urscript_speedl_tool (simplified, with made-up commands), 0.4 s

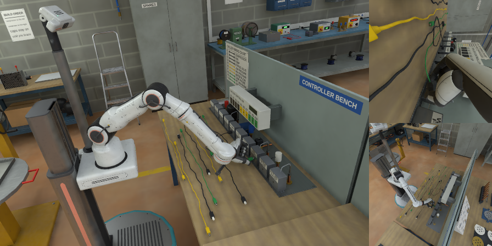R 258 883 1146, 75 64 17, -22 0 98, 0, tips 25 53 155, 26 77 157, 9 62 100, -14 57 89, -30 56 80. Base. Camera 912, -5 47 88, 99 11 0

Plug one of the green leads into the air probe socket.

speedl(in_tool([-0.018, -0.002, 0.013, 0.00, 0.00, 0.00]), a=5)
rq_move(255)
set_thumb([0.000, 0.000, 0.000])
set_index([0.000, 0.000, 0.000])
set_middle([0.000, 0.000, -0.008])
set_ring([0.000, 0.002, -0.009])
set_little([-0.001, 0.002, -0.006])
set_base([0.000, 0.000, 0.000])
